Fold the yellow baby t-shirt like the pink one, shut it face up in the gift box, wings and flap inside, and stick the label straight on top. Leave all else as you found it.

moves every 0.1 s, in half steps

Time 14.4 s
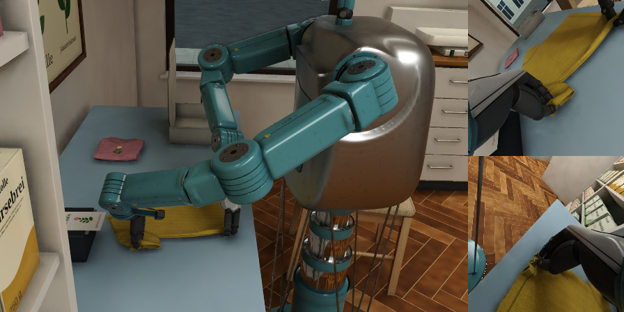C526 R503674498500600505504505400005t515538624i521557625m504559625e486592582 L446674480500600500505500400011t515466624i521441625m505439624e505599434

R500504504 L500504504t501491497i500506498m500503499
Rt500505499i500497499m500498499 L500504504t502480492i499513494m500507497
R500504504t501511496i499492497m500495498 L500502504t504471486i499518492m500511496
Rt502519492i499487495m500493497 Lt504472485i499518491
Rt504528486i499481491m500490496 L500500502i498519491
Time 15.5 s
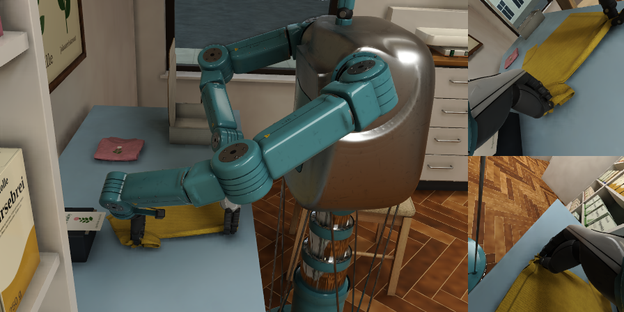C526 R503674499500600505504505400000t513544622i520555624m504555624e486592583 L446674481500600500505500400000t515458622i521445624m504446623e505599434

R500498502496500500500 L500496502m500509496
R500494504496500500500 L500492502t504469483
R500490504496500500500 L500488502
R500488504494498500500 L500484504i497523489
R500488504 L500482504
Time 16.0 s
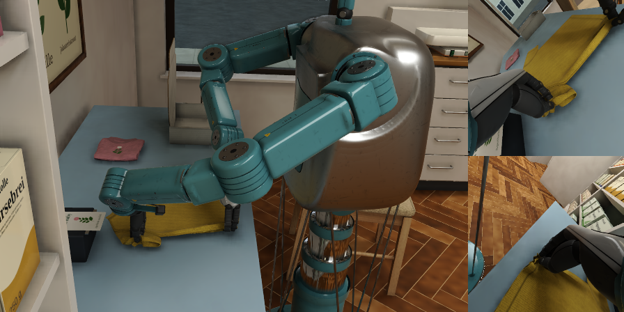C526 R503672499500600501505501400000t514544622i520555625m505555624e486592586 L446671481500600500505500400000t515458622i522446625m503448623e505598433

R500492504498500500500 L500488502t505468483
Li497523488m502509496
hold
Lt505467482
Li497524488
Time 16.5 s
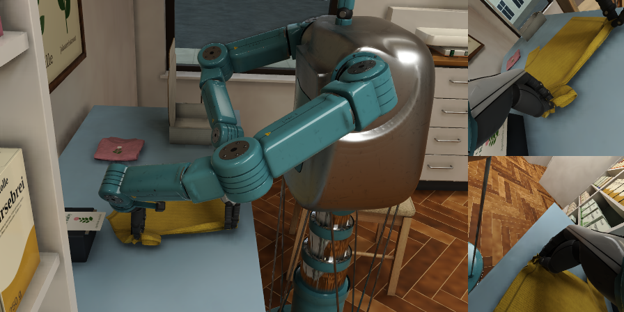C526 R503671500500600500505500400000t514544622i520555625m505555624e486592587 L446670481500600500505500400000t515458623i522446625m505447624e505597433

R500500500498500500500 L500496502m500510495
R500498502496500500500 L500492506i497525487
R500496504494500500500 L498486508
R500496504494500500500 L500484510
R500496506494500500500 L500482514
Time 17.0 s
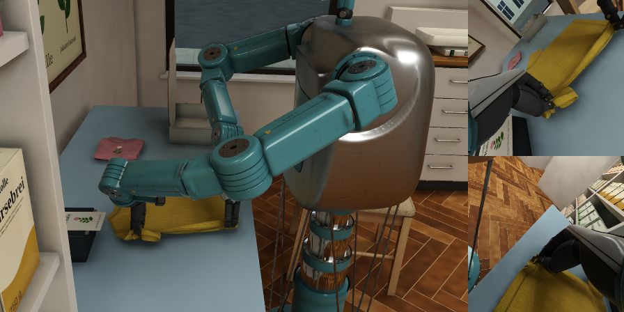C526 R502671500500600496505496400000t514544622i520555624m505555624e486593590 L446667483500600500505500400000t515458623i522446625m504447624e505596432

R500494506494500500500 L500484516
R498494506492500500500i499477489 L498484520
R498496508490500500500 L497484524
R500496510490500500500t506530483 L499484528
R502496510488500500500 L499484530498500500500e488484510
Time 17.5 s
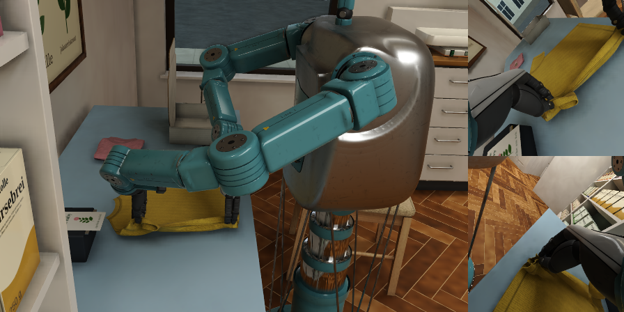C526 R502669502500599488505488401000t514544622i521554625m505555624e488595596 L446663489500600499505499400000t515458623i522446625m504447624e503594433

R500496510486500498500m500489495 L497484536494500500500
R498498512486500498500 L497484544494500500500
R498498512486500500500 L497488550494500500500
R500498512484500500500t506531483i498478488 L497492548494500500500
R500500514484500500500 L497498548492500500500
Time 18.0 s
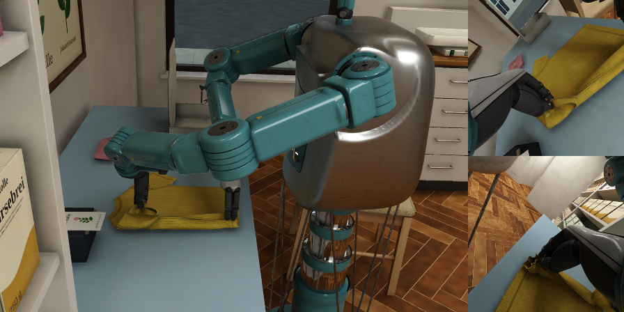C526 R502668505501597475505475403000t514544622i521553625m505554624e491599605 L445660501500600493505493400000t515458623i522446625m504447624e499591440

R500502514484500500500 L497502548492500500500
R500502514486500498500 L497506546494500500500
R498504514486500498500 L499512544494500500500
R498504514486500500500 L499514542494500500500
R500504514486500500500 L499516540494500500500
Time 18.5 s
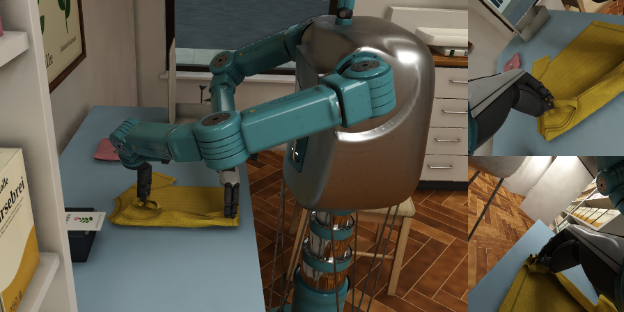C526 R502669508502593462505462408000t514544622i521553625m505554624e495603612 L444662512500599487505487401000t515458623i522446625m504447624e495591451

R500504512486500500500 L497516534494500500500
R500506510488500500500 L497516530494500500500e491498538
R500506510492500500500 L499516526494500500500
R500506510492500500500 L499516522494500500500
R500506508492500498500 L498518518
